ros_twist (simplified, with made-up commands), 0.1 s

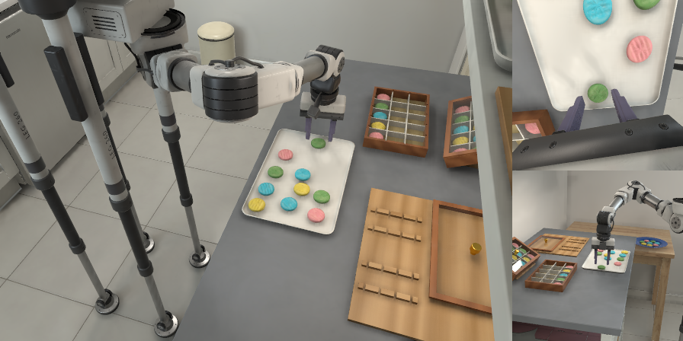R 616 105 40, 0 0 -100, -99 -13 0, 49. Base. Camera 738 -783 758, -24 68 -69, 95 31 -2

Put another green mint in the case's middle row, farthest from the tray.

twist: {linear: {x: -0.001, y: 0.000, z: -0.041}, angular: {x: 0.00, y: 0.00, z: -0.05}}
gripper: {position: 0.049}
cmd_vel: {linear: {x: 0.000, y: 0.000}, angular: {z: 0.00}}
